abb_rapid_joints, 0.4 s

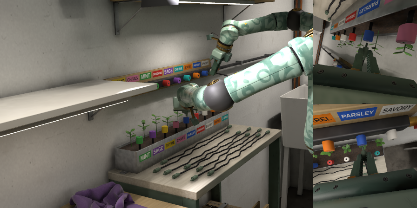R joints 110 35 -109 85 -129 84 -154, 624 -244 1139, 47 -16 -87, 1 -98 19, 12. L joints 65 24 -76 73 -103 25 -27, 628 1 1012, 51 -73 -45, 81 58 -1, 12. Torso joints 408. Base. Camera -202 1384 1362, 57 -80 -20, -82 -57 -4
T_ROB_R: MoveAbsJ [110.0,35.0,-108.9,84.6,-128.8,84.4,-154.2], vmax, fine, tool0;
T_ROB_R: g_MoveTo 11.6;
T_ROB_L: MoveAbsJ [65.0,24.2,-76.0,73.2,-102.8,24.8,-27.0], vmax, fine, tool0;
T_ROB_L: g_MoveTo 11.6;
Set_torso [408.1];
Set_base [0.0,0.0,0.0];

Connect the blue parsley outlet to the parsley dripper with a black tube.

T_ROB_R: MoveAbsJ [109.4,34.1,-108.7,82.4,-128.3,83.8,-155.2], vmax, fine, tool0;
T_ROB_R: g_MoveTo 0.0;
T_ROB_L: MoveAbsJ [64.3,24.0,-75.9,72.5,-101.9,24.4,-28.3], vmax, fine, tool0;
T_ROB_L: g_MoveTo 0.0;
